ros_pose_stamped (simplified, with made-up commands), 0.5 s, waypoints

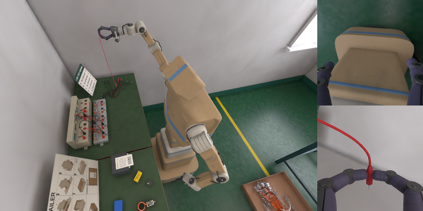R 477 -598 1355, 99 -8 -8, 10 35 93, 5, tips 0 -11 131, 0 10 130. L 26 314 502, -13 -23 -96, 99 7 -15, 126, tips 0 75 146, 0 -74 147. Base. Camera 346 519 1890, -18 -58 -80, -96 26 2
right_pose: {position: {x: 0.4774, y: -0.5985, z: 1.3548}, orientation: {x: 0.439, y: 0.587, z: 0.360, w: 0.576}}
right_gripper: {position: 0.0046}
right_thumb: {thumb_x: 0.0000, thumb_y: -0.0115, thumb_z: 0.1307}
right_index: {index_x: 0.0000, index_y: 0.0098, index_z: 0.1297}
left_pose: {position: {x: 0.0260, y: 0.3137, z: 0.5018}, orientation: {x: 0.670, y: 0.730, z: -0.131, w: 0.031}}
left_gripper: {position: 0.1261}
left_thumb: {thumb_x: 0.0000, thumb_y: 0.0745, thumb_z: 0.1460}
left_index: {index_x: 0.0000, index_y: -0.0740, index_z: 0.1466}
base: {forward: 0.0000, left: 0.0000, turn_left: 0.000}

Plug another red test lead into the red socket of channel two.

right_gripper: {position: 0.0000}
right_thumb: {thumb_x: 0.0000, thumb_y: 0.0020, thumb_z: 0.1230}
right_index: {index_x: 0.0000, index_y: -0.0140, index_z: 0.1098}
left_pose: {position: {x: 0.0259, y: 0.3139, z: 0.5017}, orientation: {x: 0.670, y: 0.730, z: -0.131, w: 0.032}}
base: {forward: 0.0001, left: 0.0000, turn_left: 0.000}
